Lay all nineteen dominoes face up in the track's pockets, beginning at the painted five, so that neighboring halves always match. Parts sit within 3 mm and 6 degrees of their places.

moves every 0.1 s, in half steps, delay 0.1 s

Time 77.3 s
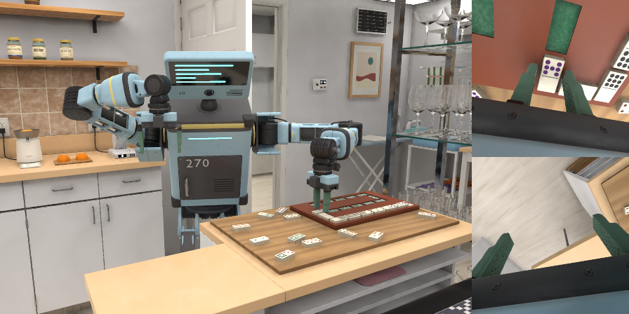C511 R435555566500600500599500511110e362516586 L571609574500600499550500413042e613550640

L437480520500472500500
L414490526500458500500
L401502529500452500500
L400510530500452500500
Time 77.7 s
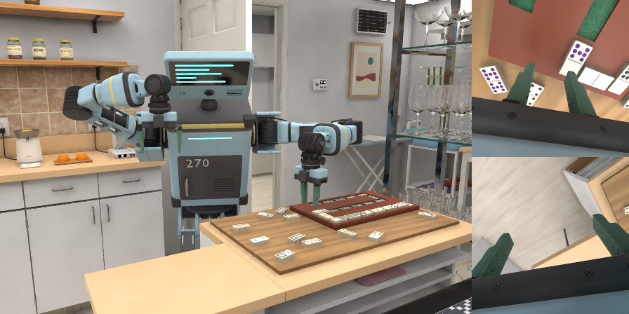C511 R435555566500600499599500511110e362516586 L556605579500600499569499428042e610548633

L412518527500458500500e476496442
L431522521501466502500e477498451
L455520514501476502500
L475516509501488502500
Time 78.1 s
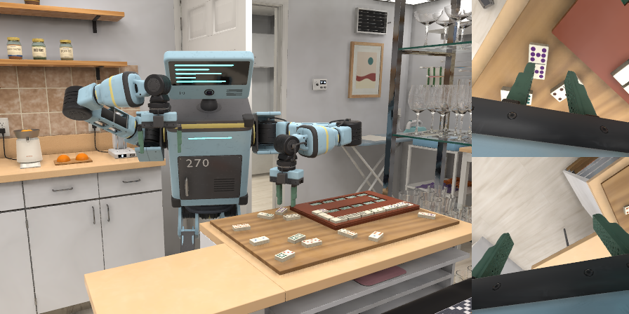C511 R435555566500600499599500511110e362515586 L539609584500600500587500450042e605548622

L490510503
L497504499500498500500
hold
hold
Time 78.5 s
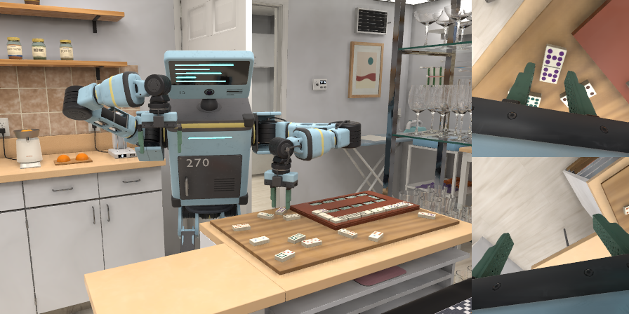C511 R435555566500600499599500511110e362516586 L537611585500600500589500454042e605549621

hold
L503510501
L503520501
L503520501
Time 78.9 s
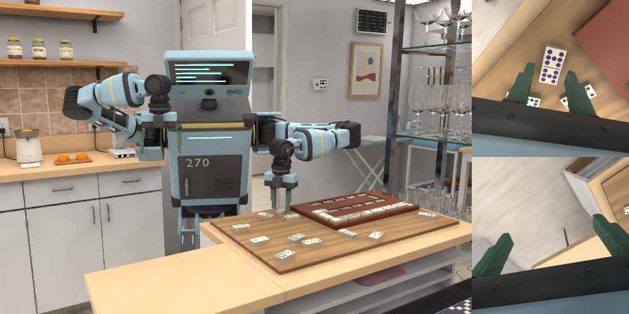C511 R435555566500600499599500511110e362516586 L537613585500600500589500454042e605550621

L500514500
L500508500
hold
hold
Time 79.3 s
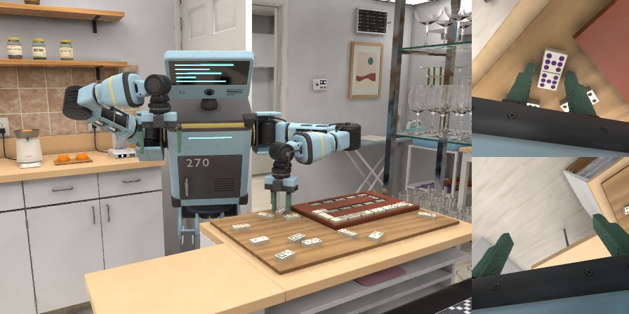C511 R435555566500600499599500511110e362516586 L537615585500600500589500454042e605551621

L500500500498500501473
hold
hold
hold
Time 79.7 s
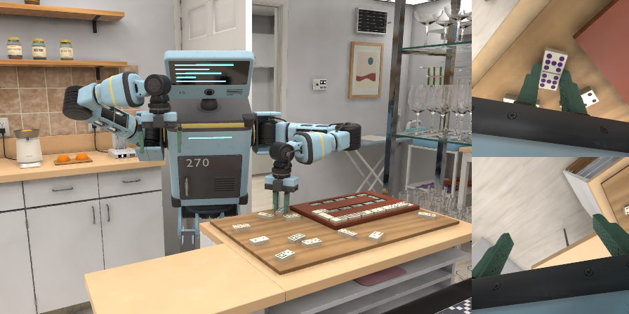C511 R435555566500600499599500511110e362516586 L537615585500600499589500454026e605551621

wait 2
L500482500
L503464501502502499500
L513460499500506500500
L530466497500512500500
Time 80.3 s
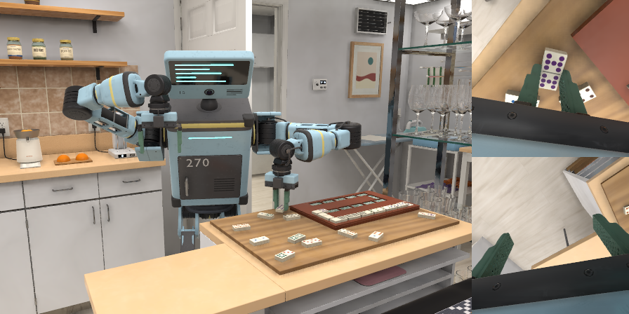C511 R435555566500600499599500511110e362516586 L538610585500600500588500453026e606549623

L559474494500522500500
L585482491500530500500
L598490490500534500500
L602496490500536500500
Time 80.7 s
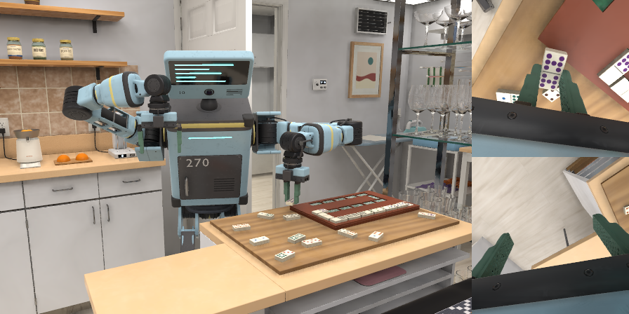C511 R435555566500600499599500511110e362516586 L552605583499600499578500438026e611549636

L602502490500538500500
L600508489499538498500
L585512491499532498500
L567514492499526498500
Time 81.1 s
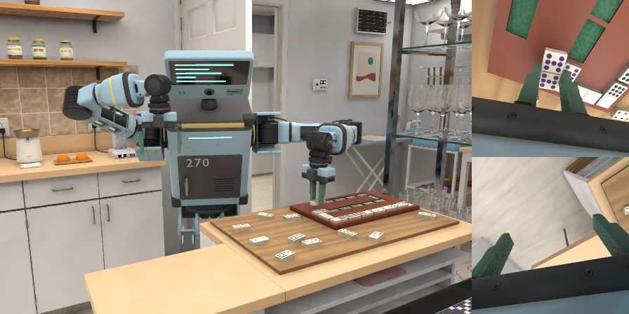C511 R435555566500600499599500511110e362516586 L574606581499600499559500419026e614551649

L544512496499518498500
L524508498500510500500
L511504499
L502502499
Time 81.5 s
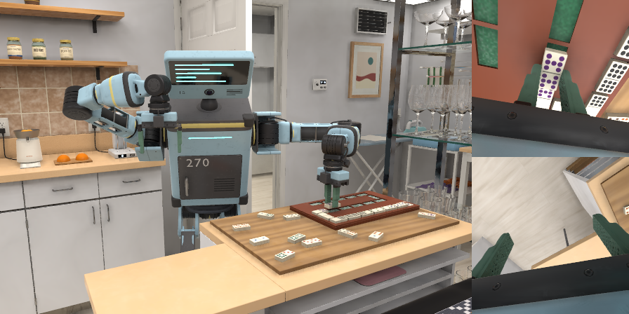C511 R435555566500600499599500511110e362516586 L582608580499600499549500413026e615551651

hold
hold
hold
L500508500499500498500
L500516500
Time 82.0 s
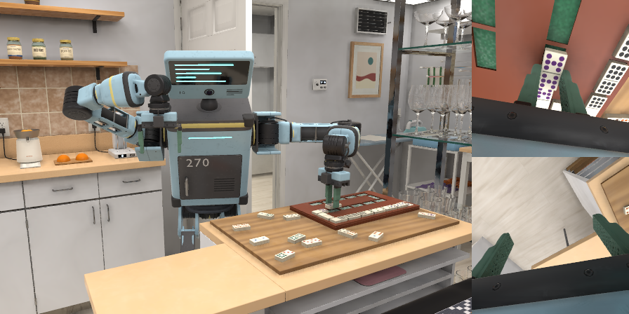C511 R435555566500600499599500511110e362516586 L582608580499600499549499413026e615551651

L500516500
L500510500
L500508500
L500506500500500500510
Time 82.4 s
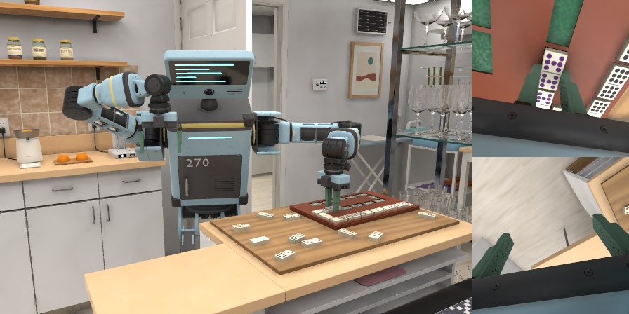C511 R435555566500600499599500511110e362516586 L582611580500600499549499413026e615552651

hold
hold
hold
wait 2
L500488500
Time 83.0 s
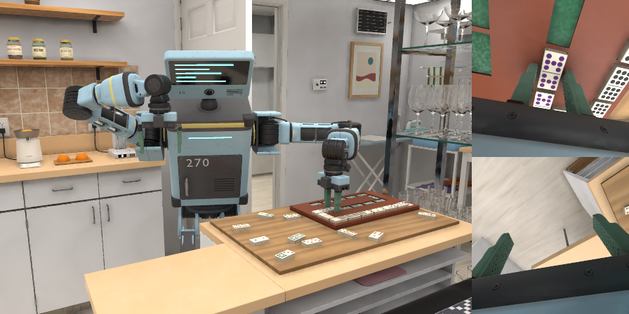C511 R435555566500600499599500511110e362516586 L582612580500600499549499413036e615552651

L500474500
L498460501
L498454501
L500462500
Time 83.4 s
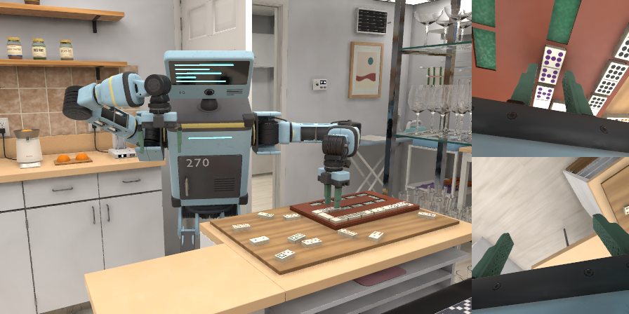C511 R435555566500600499599500511110e362516586 L582605580500600499549499413036e615551651

L500476500
L500488500
hold
hold
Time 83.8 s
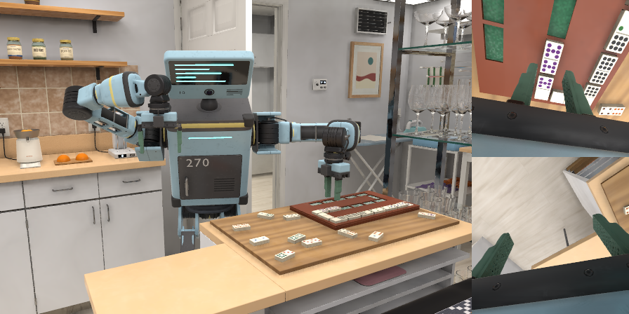C511 R435555566500600499599500511110e362516586 L582601580500600499549499413036e615550651

hold
B503500495
B510500481
B517499465
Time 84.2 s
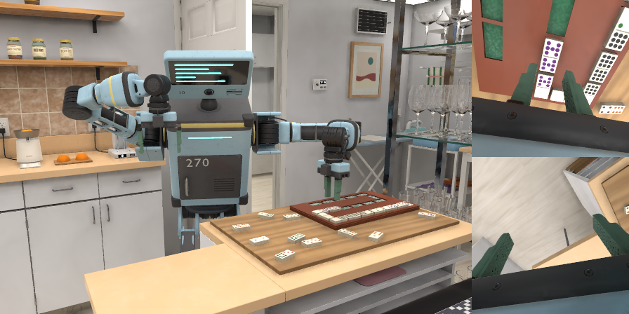C511 R433555566500600499600500509110e360516587 L580600577500600498547499412036e614550646

B522498457
B520499462
B512500477
hold
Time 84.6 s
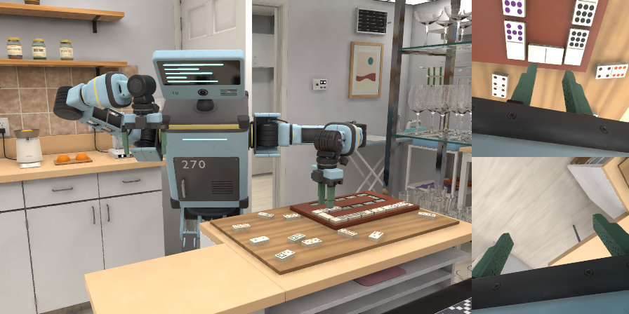C511 R422556561500600500600500498110e352516591 L570601556500600499538499407036e611550622

hold
hold
hold
hold
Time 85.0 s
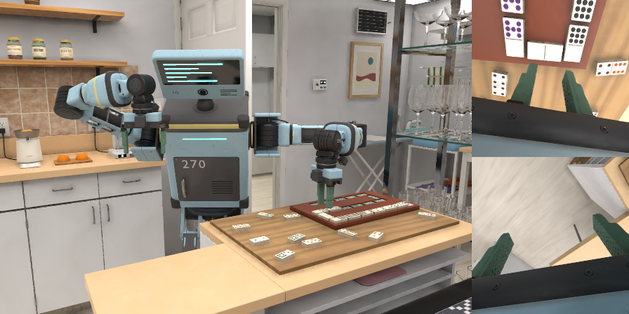C511 R422555562500600499600500498110e353516591 L570601557500600499538499407036e611550623

hold
hold
L515500503500490500507
L535502505500474500500
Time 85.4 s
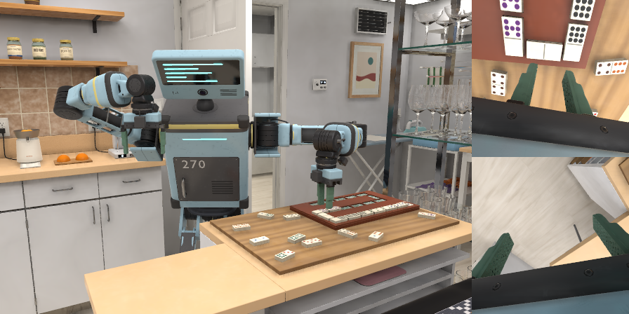C511 R422555562500600499600500498110e353516591 L571601557500600499540499408037e612550624

L570504510500452500500
L599504517500434500500
L615504520500422500500
L619506519500418500500
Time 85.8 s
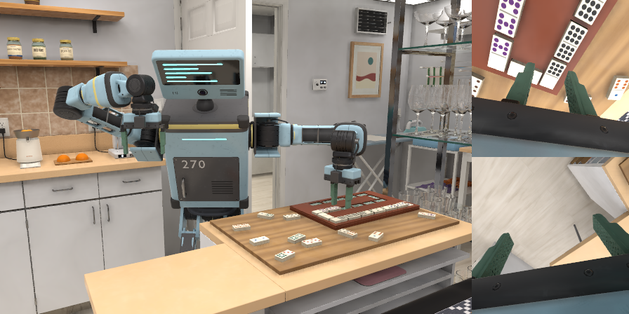C511 R422555562500600499600500498110e352516591 L591602561500600499577499436043e613551635

L618506518500418500500
L618504518500418500500
L619506519500418500500
L619506519500418500500
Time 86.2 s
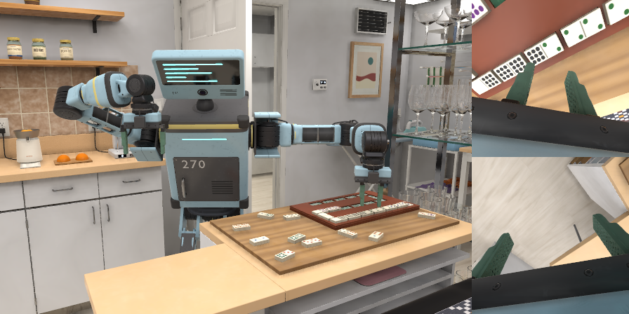C511 R422555562500600499600500498110e352516591 L617603565500600499600500493043e614551642

L618506518500418500500
L618506518500420500500
L618510518500420500500
L617516516500420500500
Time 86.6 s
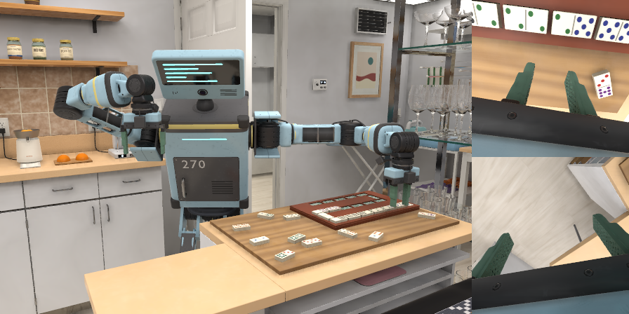C511 R422555562500600499600500498110e352516591 L643604569499600500585501552043e614551641

L602522513501430497500
L578526511501446497500
L551522505499466498500
L527516503500482500500
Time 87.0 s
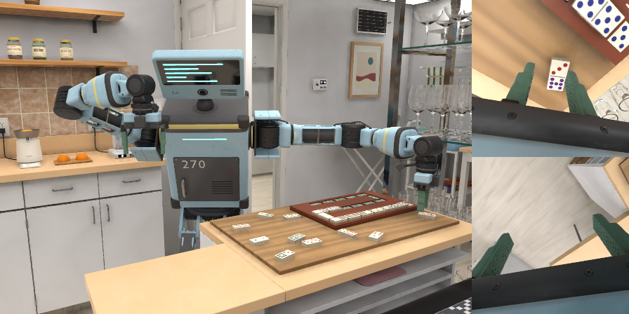C511 R422555562500600499600500498110e352516591 L661609572499600500556501583043e613552633

L511510499
hold
hold
hold
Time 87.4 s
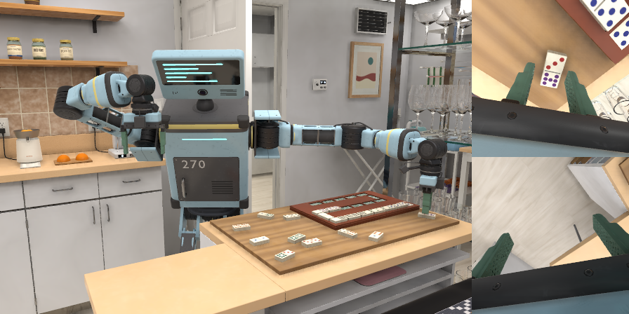C511 R422555562500600499600500498110e353516591 L662610572499600500554500584043e613552632

hold
L509512500
L515522498
L511522499
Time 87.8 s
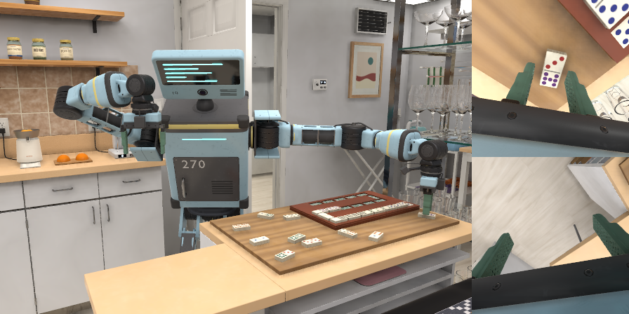C511 R422555562500600499600500498110e353516591 L664613572499600500554500584043e613553630

L504514500
L500506500
hold
hold
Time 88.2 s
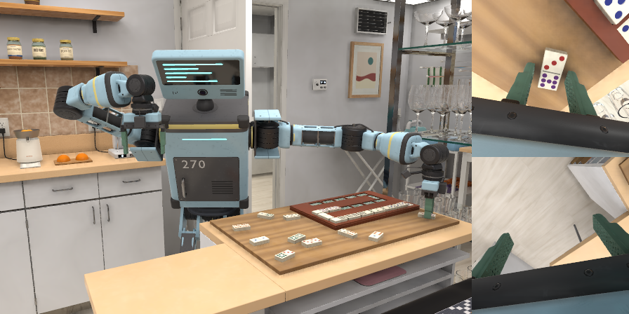C511 R422555562500600499600500498110e353516591 L664615572500600500554500584043e613553629

L500500500500500500472
hold
hold
hold
hold
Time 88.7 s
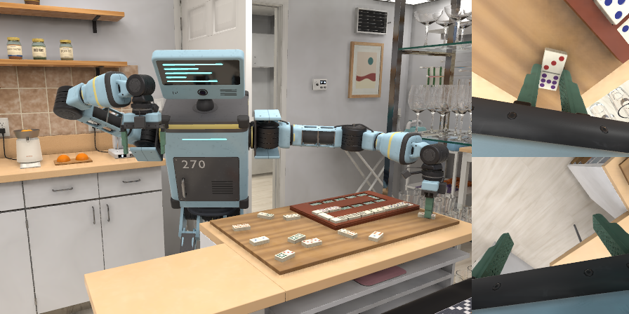C511 R422555562500600499600500498110e353516591 L664615572500600500554500584026e613553629

hold
L500482500
L498464501500502500500
L489460504500510500500
L474466508500522500500
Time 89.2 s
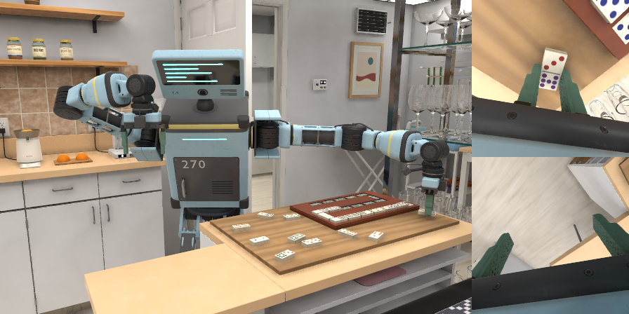C511 R422555562500600499600500498110e353516591 L664610572500600500556501583026e613552631

L451474514500544500500
L428482518500564500500
L415490521500574500500
L412494520501576502500
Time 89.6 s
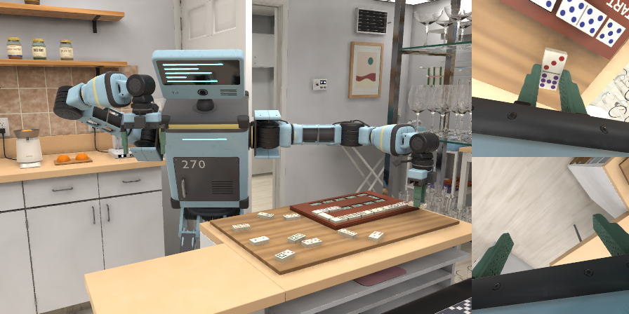C511 R422555562500600499600500498110e353516591 L652605575501600500582500557026e614550645

L412498520501576502500e497498552
L412500520501578502500e495500549
L413502522501578502500e495498540
L412502523501578502500e495496535
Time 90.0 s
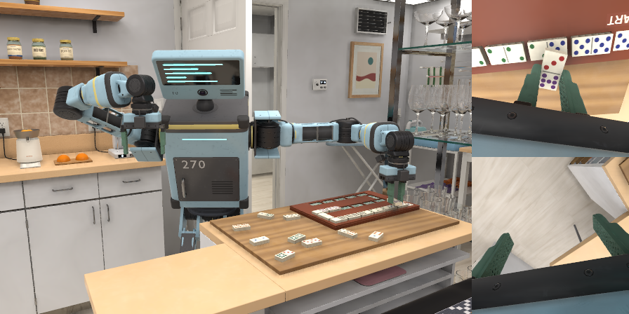C511 R422555562500600499600500498110e353516591 L633604579501600500600499503026e613549655

L411502521501578502500e495498531
L411502521501580502500e495498531
L413508522501578502500e495500524
L414508519501576502500
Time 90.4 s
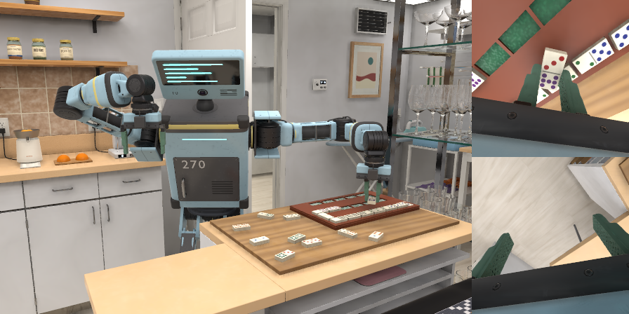C511 R422555562500600499600500498110e353516591 L614605584501600500585500447026e612549662

L427512517501566502500
L442514515501552502500
L462512510501534502500
L480508505500518500500
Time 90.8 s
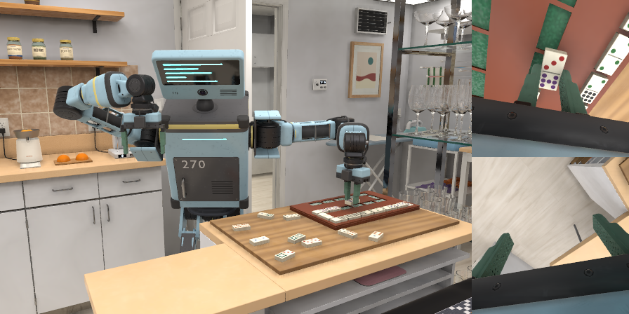C511 R422555562500600499600500498110e353516591 L599607588500600501553500415026e611548664

hold
L498504501500502500500
L500502500
hold
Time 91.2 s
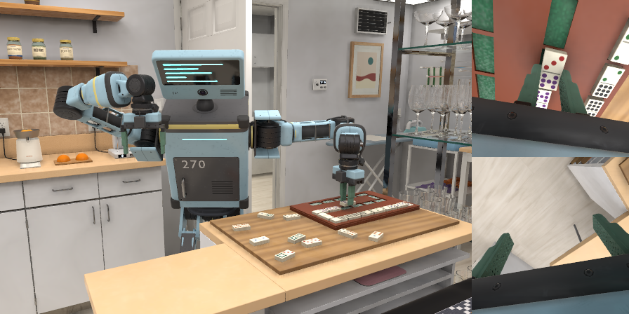C511 R422555562500600499600500498110e353516591 L597608588501600501549500413026e611548664

hold
L493500499
L487502498
L490508499
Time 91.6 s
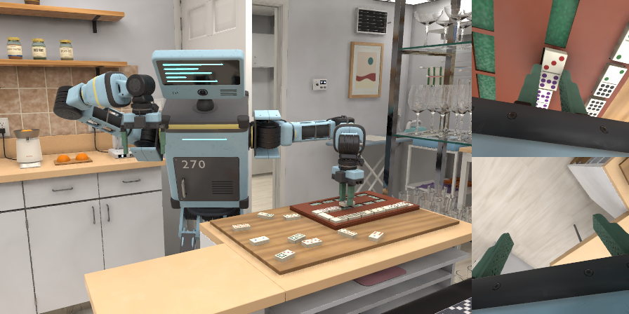C511 R422555562500600499600500498110e353516591 L596608588501600501549500413026e611548663

L495512499
L499512498
L500510500
L501508502
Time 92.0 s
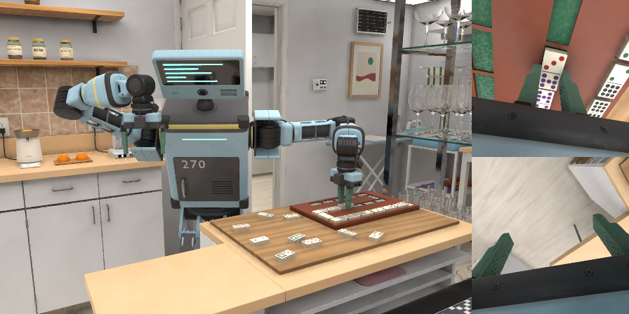C511 R422555562500600499600500498110e353516591 L596611588500600501549500413026e611548663

L500506500500500500510
L500504500
hold
hold
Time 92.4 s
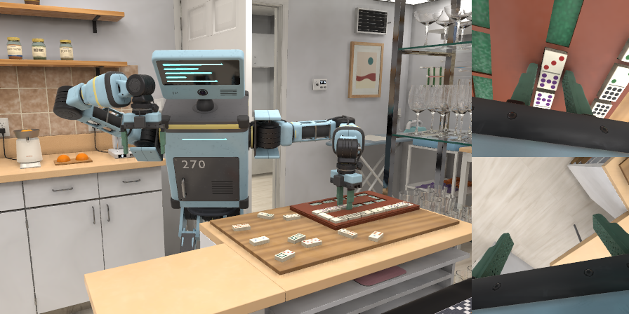C511 R422555562500600499600500498110e353516591 L596612588500600501549500413036e611547662

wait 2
L500486500
L499474498e500508500
L491470484
L480474465
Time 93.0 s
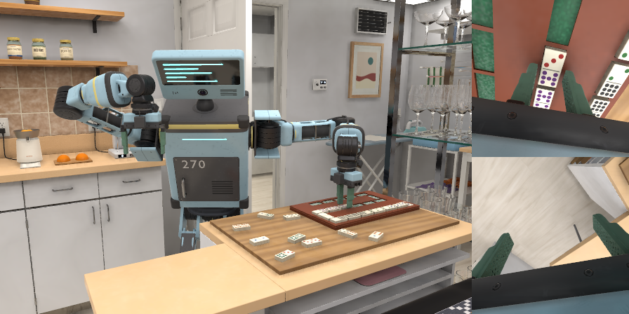C511 R422555562500600499600500498110e353516591 L595608587500600500549500413036e612549661

L462482437500502500500
L446488409
L436492392500502500500
L431496387500502500500
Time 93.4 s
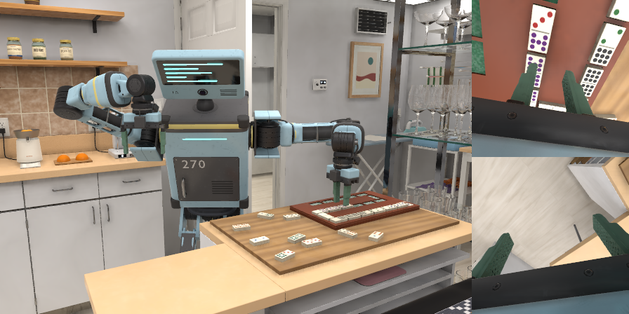C511 R422555562500600499600500498110e353516591 L586604572500600500548500412036e614550640

L431500387498504501500
L431500387
L431500387e458506374
L433500386499504498500e447502378
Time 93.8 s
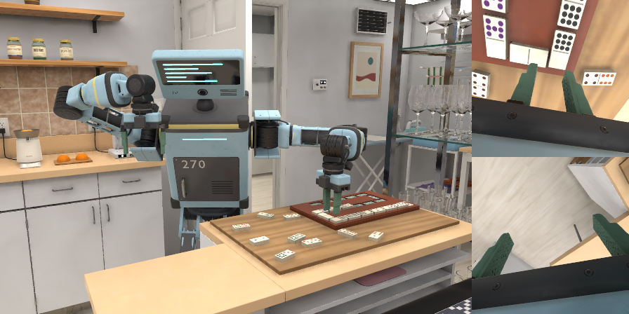C511 R422555562500600499600500498110e353516591 L571604547499600501546501411036e607553611

L433502386e437504386
L433510391498502501500e431506395
L444518405498502501500e435508415
L456524424e444508435
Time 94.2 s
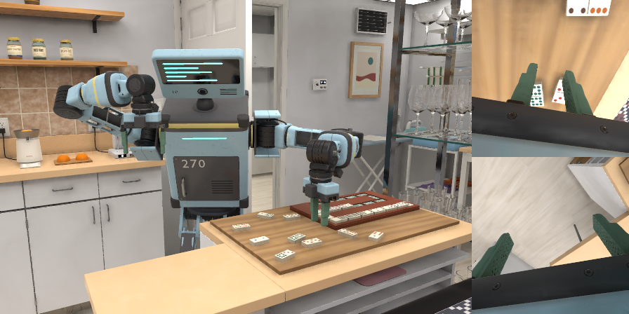C511 R422555562500600499600500498110e353516591 L556606523500600501544501410036e593555588

L472520451497502499500
L485514474
L497510490
hold
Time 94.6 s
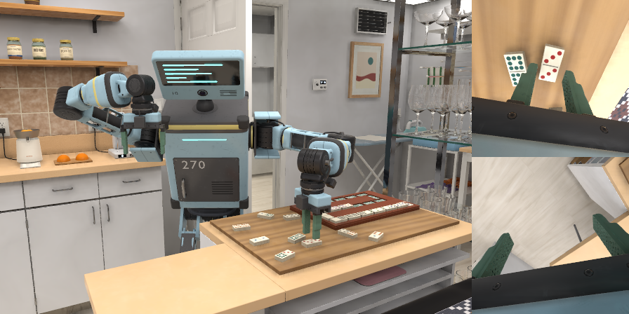C511 R422555562500600499600500498110e353516591 L550610514500600500543500410036e587556582

L502502499
hold
hold
hold
L499514503
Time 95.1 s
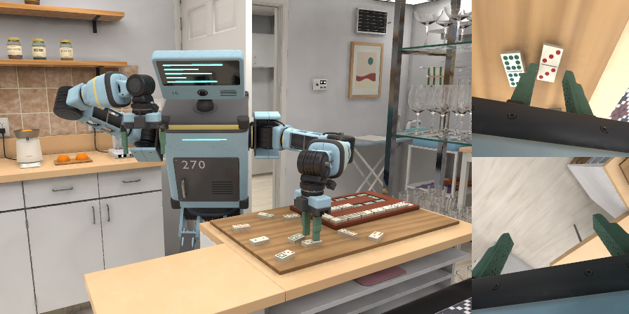C511 R422555562500600499600500498110e353516591 L551610514500600500543500410036e587556582

L499526505
L500524504
L500516500
hold
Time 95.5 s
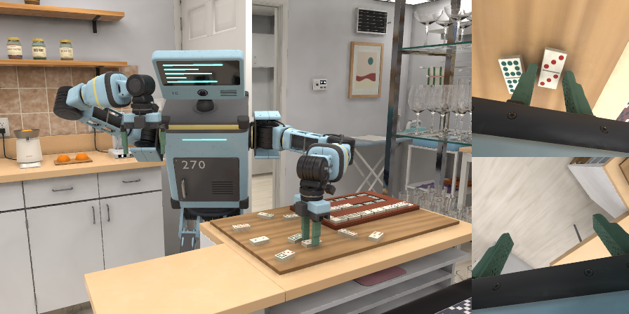C511 R422555562500600499600500498110e353516591 L550615515500600500543500410036e587558583

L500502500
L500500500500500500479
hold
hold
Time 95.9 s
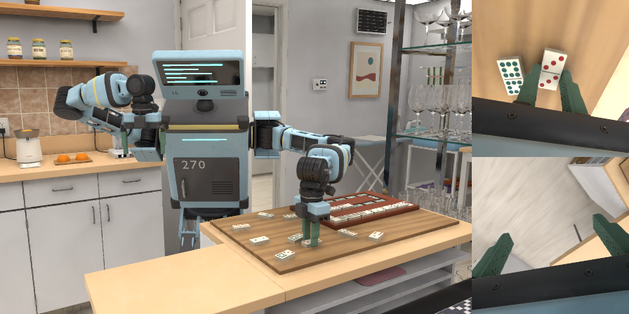C511 R422555562500600499600500498110e353516591 L550615514500600500543500410026e587558582

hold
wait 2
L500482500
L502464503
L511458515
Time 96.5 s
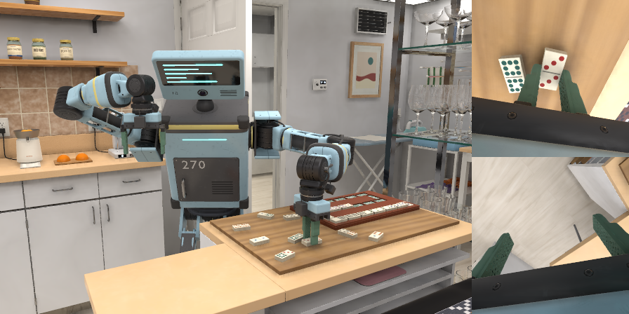C511 R422555562500600499600500498110e353516591 L551611515500600500543500410026e588557583

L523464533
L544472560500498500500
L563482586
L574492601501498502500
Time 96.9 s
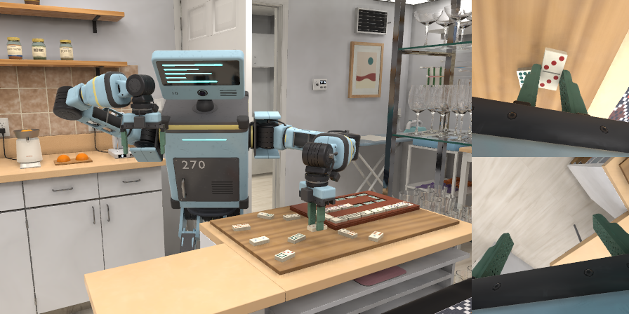C511 R422555562500600499600500498110e353516591 L559605527500600499544499410027e598555594

L577496606501498502500e564488608
L575500607e556486618
L575502607502498499500
L577502606502496499500
